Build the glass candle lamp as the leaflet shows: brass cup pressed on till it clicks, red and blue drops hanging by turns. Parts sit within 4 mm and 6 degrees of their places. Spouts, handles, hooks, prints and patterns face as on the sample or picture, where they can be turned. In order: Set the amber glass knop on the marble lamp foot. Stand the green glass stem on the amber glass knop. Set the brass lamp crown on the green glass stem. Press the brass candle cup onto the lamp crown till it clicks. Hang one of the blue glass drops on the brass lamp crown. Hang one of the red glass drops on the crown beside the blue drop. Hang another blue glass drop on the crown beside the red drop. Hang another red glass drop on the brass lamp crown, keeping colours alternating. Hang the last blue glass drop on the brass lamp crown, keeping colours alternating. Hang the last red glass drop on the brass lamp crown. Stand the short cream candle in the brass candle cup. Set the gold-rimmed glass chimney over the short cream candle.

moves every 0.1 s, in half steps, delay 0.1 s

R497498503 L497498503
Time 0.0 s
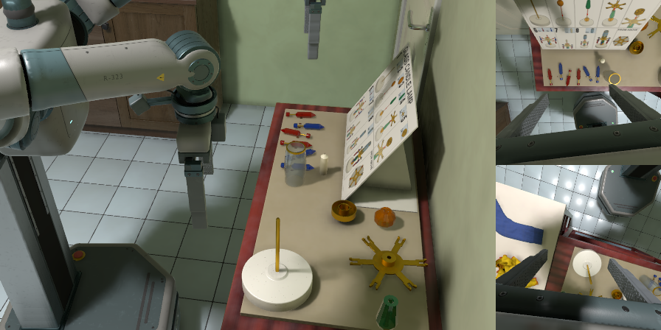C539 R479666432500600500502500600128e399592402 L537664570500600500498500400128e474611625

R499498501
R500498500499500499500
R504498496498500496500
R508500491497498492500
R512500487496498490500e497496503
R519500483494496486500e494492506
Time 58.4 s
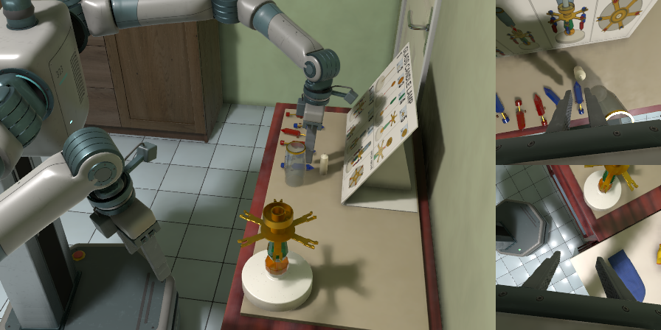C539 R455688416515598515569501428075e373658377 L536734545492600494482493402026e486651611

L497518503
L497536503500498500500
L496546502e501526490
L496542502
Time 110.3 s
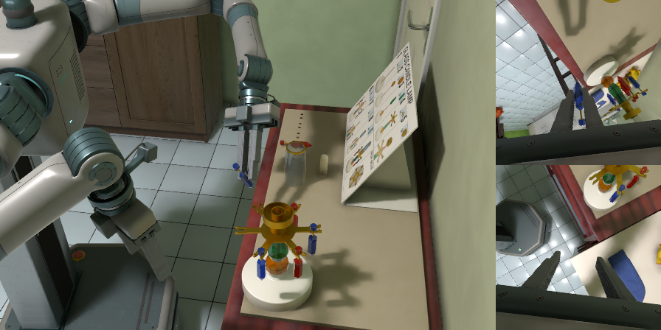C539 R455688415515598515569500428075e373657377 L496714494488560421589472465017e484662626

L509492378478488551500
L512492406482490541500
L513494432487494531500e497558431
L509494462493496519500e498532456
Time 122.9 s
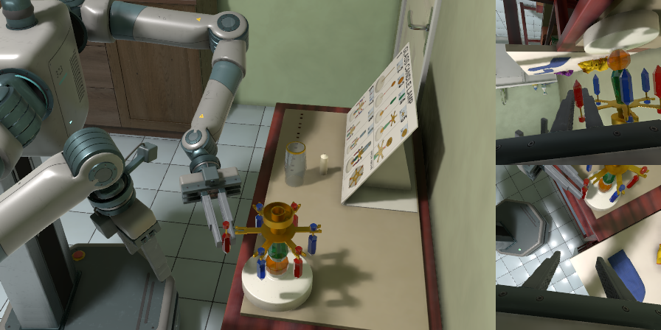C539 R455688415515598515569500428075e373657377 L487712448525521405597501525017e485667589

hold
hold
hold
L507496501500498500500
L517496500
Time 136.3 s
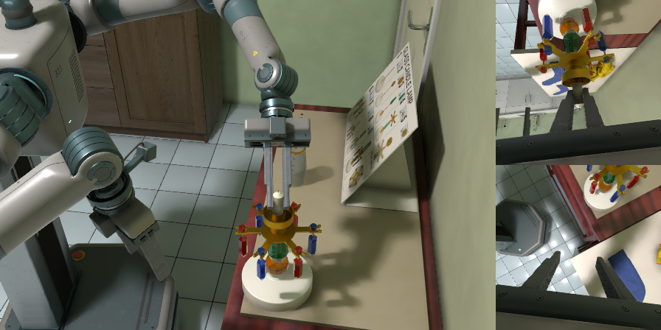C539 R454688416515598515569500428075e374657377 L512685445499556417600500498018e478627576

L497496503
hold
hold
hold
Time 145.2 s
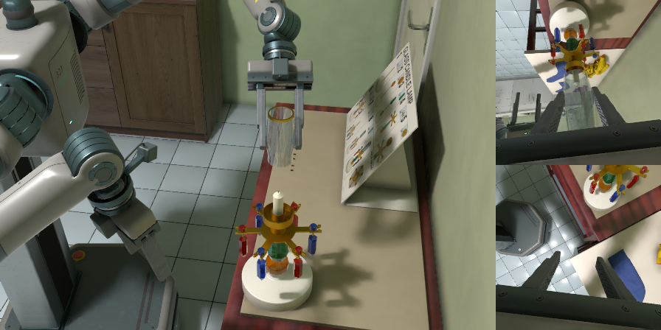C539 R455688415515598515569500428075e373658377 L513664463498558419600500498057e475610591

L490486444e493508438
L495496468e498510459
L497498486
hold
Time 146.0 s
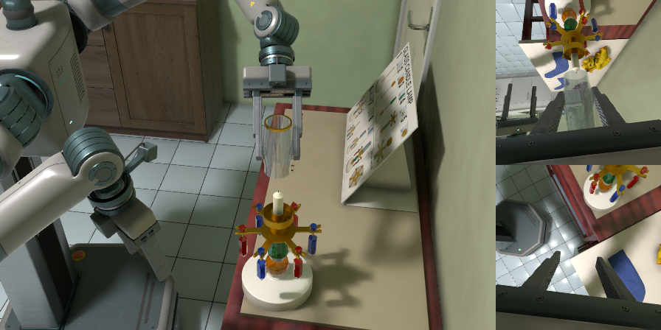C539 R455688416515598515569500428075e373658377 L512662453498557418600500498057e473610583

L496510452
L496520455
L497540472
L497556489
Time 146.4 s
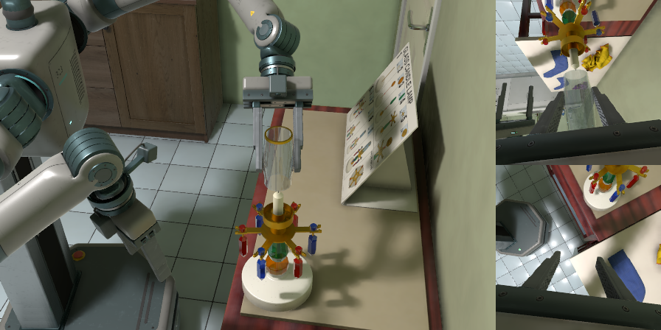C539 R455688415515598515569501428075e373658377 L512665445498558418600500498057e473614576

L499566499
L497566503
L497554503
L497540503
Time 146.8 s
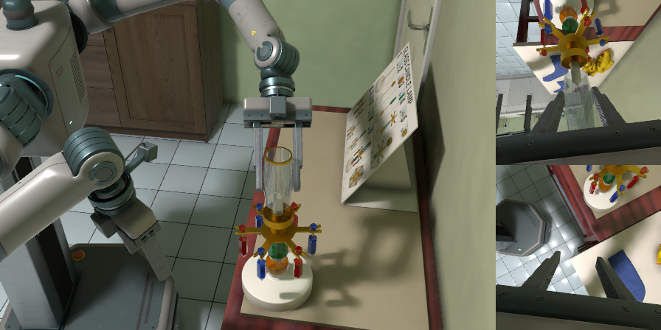C539 R455688416515598515569500428075e374658377 L512676445498557418600500498057e476620575

L497526503
L497522503
L497518503
L497516503
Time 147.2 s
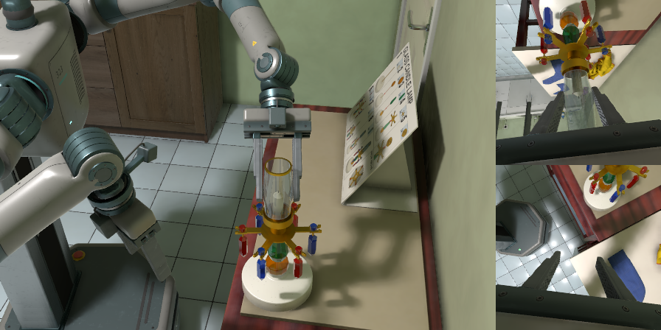C539 R455688415515598515569500428075e373658377 L512681445498557418600500498057e477623575

L497510503
hold
hold
hold
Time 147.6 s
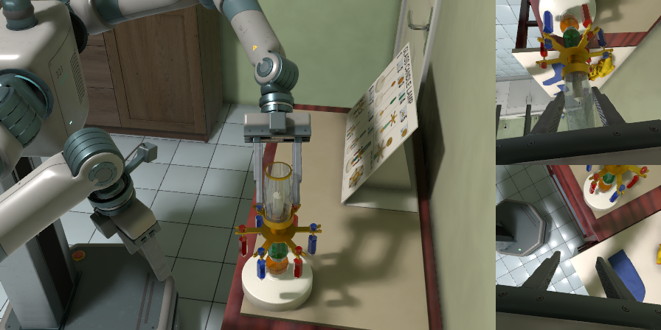C539 R455688415515598515569501428075e373658377 L512683445498557418600500498057e477624575

L497502503
L497506503
L497508503
L499508501
hold
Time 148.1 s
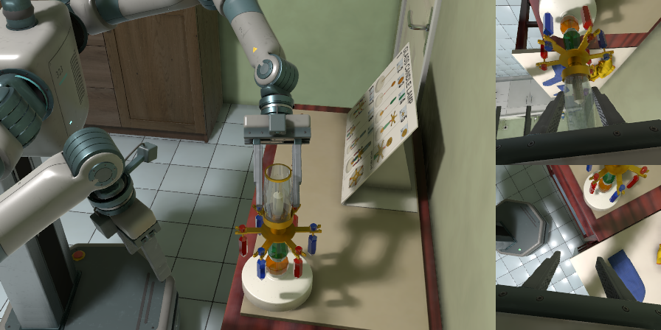C539 R455688415515598515569501428075e373658377 L512684445498558418600500498057e477625575

hold
hold
L496500502500502500515
hold
hold
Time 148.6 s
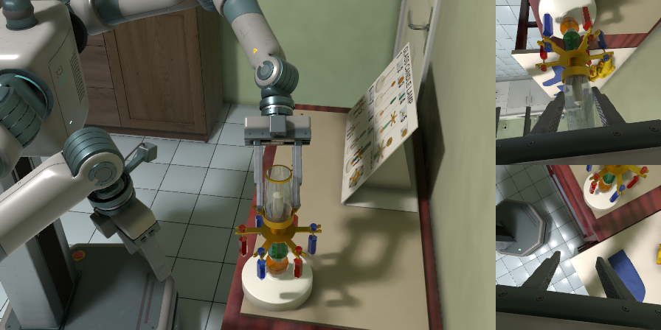C539 R455688416515598515569500428075e373658377 L512685445498558418600500497072e478626575

hold
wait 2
L498486523
L499476544
L503458572
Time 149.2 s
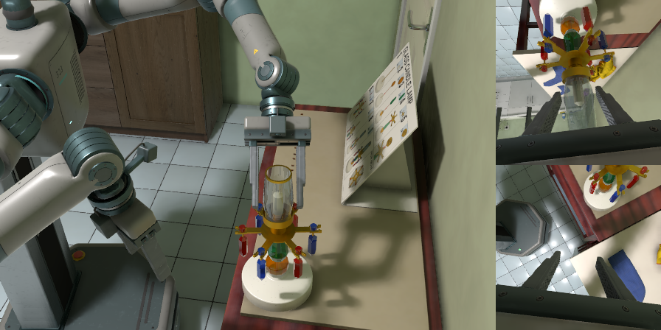C539 R455688415515598515569501428075e373658377 L512684446498558418600500497072e478624578

L509448592e500456578
L526440603e502462582
L543438602500500500500
L553440592
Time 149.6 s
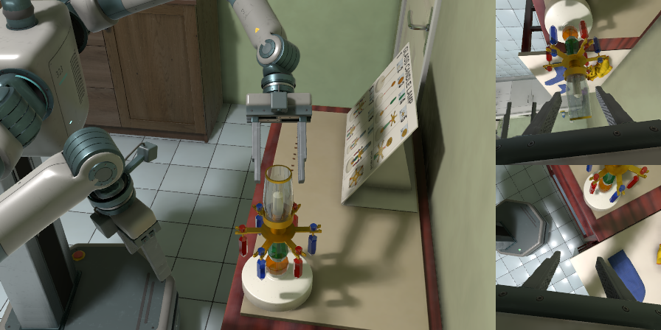C539 R455688416515598515569500428075e373657377 L515676460498557418600500497072e478617592

L551448582
L541458567
L528468552
L513478532
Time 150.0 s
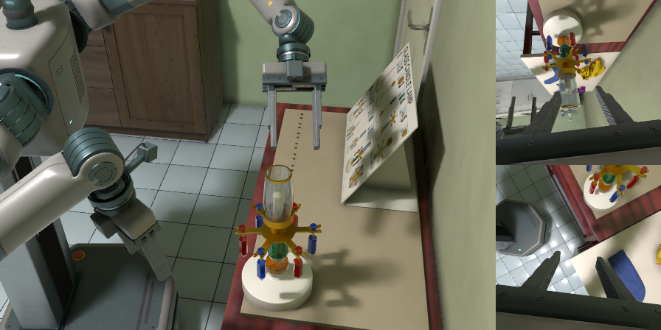C539 R455688416515598515569501428075e373657377 L523668473498557418600500497072e478616600

hold
hold
hold
hold
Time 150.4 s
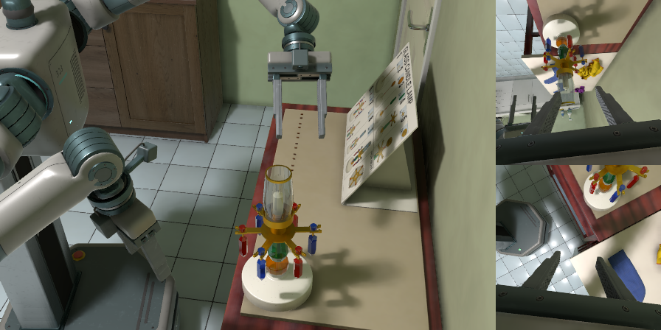C539 R455688415515598515569501428075e373657377 L524666476498557418600500497072e478616602

hold
hold
hold
hold
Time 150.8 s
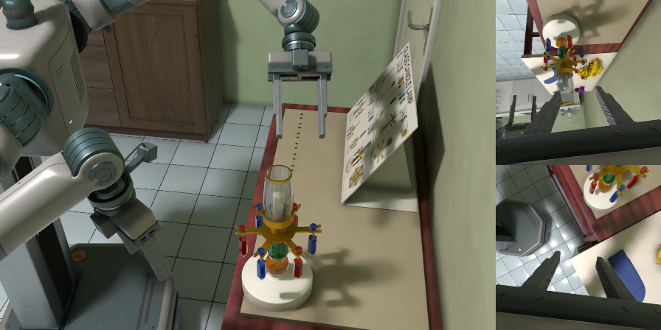C539 R455688416515598515569501428075e373657377 L524666476498557418600500497072e478616602

hold
hold
hold
hold
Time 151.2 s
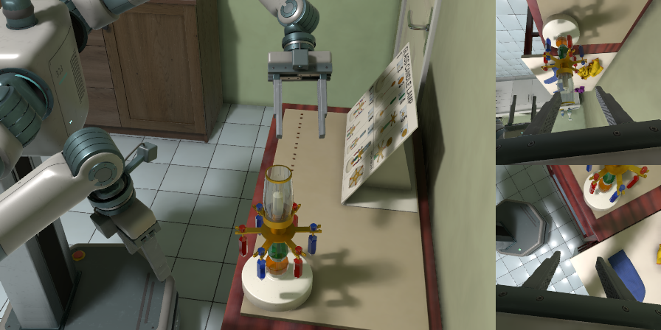C539 R455688416515598515569501428075e373657377 L524666476498557418600500497072e478616602

done
